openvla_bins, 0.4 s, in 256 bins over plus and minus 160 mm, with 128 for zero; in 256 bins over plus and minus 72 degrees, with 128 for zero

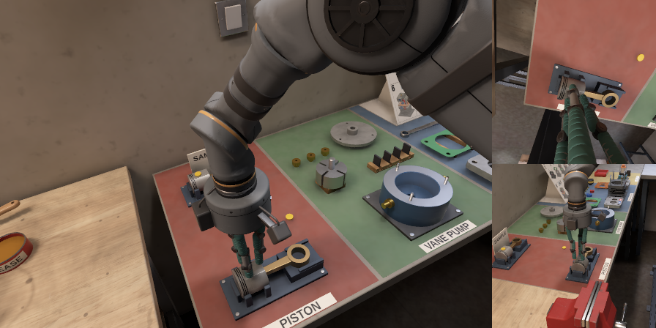R 7 186 571, 11 79 60, 11 -61 78, 23. Camera 578, -11 -79 -61

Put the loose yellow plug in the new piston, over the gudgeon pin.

159 90 172 128 128 128 67
